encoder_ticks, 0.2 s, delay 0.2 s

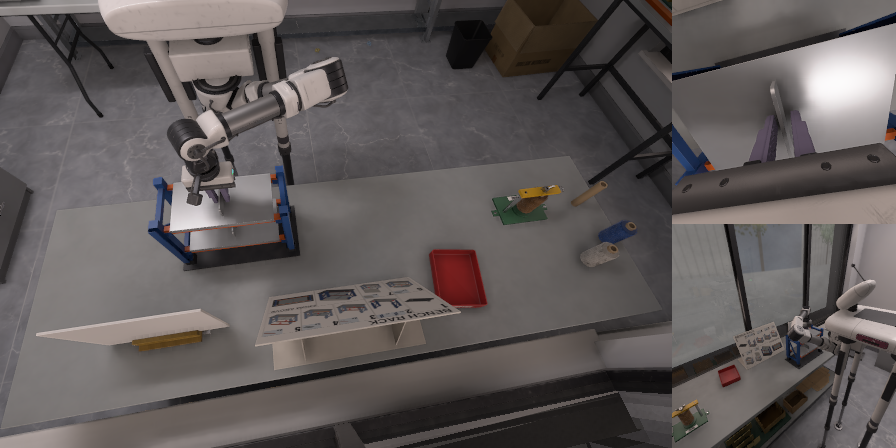R joints -68 117 64 128 53 92 -63, 556 -37 264, 0 0 -100, -5 -100 0, 19. Torso joints 688. Base. Camera 1021 140 981, -42 14 -90, 20 98 5
1269,3381,2777,3499,2653,3093,1327,19,688,0,0,2048

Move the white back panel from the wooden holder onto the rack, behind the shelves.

1263,3393,2771,3491,2640,3092,1336,19,689,0,0,2048
